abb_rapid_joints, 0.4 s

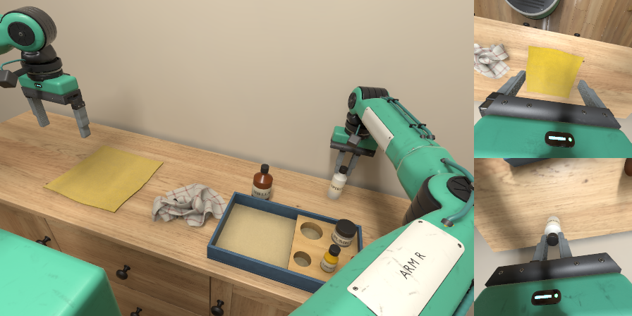R joints 93 38 -93 55 93 -91 17, 761 -391 101, 0 0 -100, 0 100 0, 22. L joints 115 59 -95 118 109 -98 60, 480 274 226, 0 0 -100, 0 100 0, 110. Torso joints 527. Base. Camera 71 -267 561, 78 22 -58, 32 -95 7
T_ROB_R: MoveAbsJ [93.4,38.0,-93.0,54.9,92.8,-90.8,16.9], vmax, fine, tool0;
T_ROB_R: g_MoveTo 21.6;
T_ROB_L: MoveAbsJ [114.6,58.5,-95.4,117.8,108.6,-97.7,60.0], vmax, fine, tool0;
T_ROB_L: g_MoveTo 110.0;
Set_torso [527.1];
Set_base [0.0,0.0,0.0];

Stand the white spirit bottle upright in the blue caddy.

T_ROB_R: MoveAbsJ [94.3,37.8,-92.5,54.8,92.8,-92.0,16.9], vmax, fine, tool0;
T_ROB_R: g_MoveTo 17.3;
T_ROB_L: MoveAbsJ [114.7,58.6,-95.4,117.9,108.6,-97.7,60.0], vmax, fine, tool0;
